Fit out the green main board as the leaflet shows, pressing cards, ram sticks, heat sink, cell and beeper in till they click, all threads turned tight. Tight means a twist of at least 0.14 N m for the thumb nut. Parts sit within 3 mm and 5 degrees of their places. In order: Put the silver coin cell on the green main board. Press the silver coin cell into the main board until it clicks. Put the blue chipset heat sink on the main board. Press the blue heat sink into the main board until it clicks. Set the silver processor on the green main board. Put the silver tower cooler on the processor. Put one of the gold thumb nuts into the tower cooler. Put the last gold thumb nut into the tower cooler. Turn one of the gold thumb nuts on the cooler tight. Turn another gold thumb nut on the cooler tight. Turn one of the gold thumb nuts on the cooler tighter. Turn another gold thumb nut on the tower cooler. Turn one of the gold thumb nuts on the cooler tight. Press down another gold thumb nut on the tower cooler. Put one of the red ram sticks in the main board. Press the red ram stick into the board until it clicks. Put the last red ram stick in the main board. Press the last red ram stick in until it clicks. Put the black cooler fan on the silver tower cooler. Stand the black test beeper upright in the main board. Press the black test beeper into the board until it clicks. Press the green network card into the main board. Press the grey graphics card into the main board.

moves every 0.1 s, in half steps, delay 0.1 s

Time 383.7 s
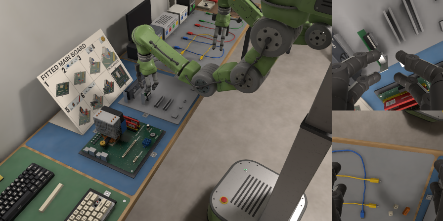C545 R566699575500600500466500406126t518426647i518574647m482574647r482426647e617661523 L475712503500600499565499424022t518519647i518481647m482481646r482518646e534670458

L500524533502448501500t500501500
L500528524502454501500
L502526514501466503500
L501520507501478503500
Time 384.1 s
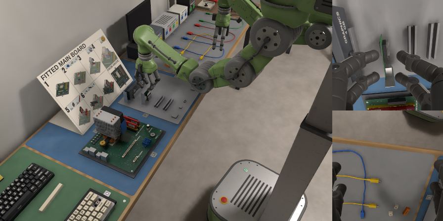C545 R566699575500600500466500406126t518426647i518574647m482574647r482426647e617661523 L474717509500600499585500448024t518520647i518480647m482480646r482520646e533671461

L501510503502490501500
hold
hold
hold
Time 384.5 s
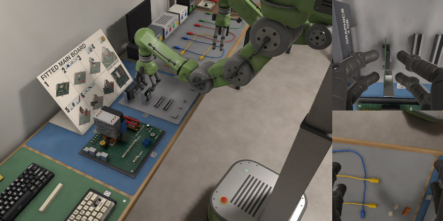C545 R566699575500600500466500406126t518426647i518574647m482574647r482426647e617661523 L474719510499600500588500453024t518520647i518480647m482480646r482520646e533671461

L502508496
L500518496502500501500
L500528496
L499532497501502503500
L501528498
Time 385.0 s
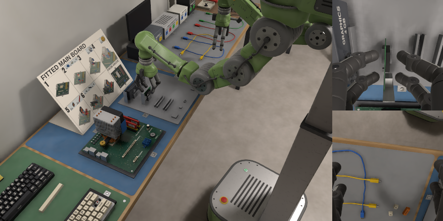C545 R566699575500600500466500406126t518426647i518574647m482574647r482426647e617661523 L474724509499600500588501453024t518520647i518480647m482480646r482520646e534673460

L503518499502500501500
L501508498
L502502496
hold
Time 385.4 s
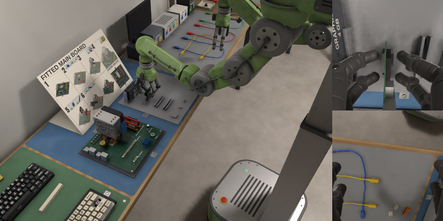C545 R566699575500600500466500406126t518426647i518574647m482574647r482426647e617661523 L474728509498600501588502453024t518520647i518480647m482480646r482520646e534673460

Lt500497500i500503500m500502500r500498500
Lt500495500i500505500m500504500r500496500
Lt500495500i500505500m500504500
Lt500495500i500505500m500504500r500496500
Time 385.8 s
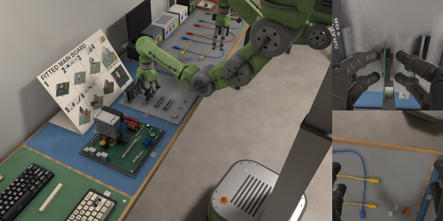C545 R566699575500600500466500406126t518426647i518574647m482574647r482426647e617661523 L474728509498600501588502453016t518516647i518484647m482483646r482517646e535673460

Lt500495500i500505500m500504500r500496500
Lt500495500i500505500m500504500r500496500
Lt500495500i500505500m500505500r500496500
Lt500495500i500506500m500505500r500496500
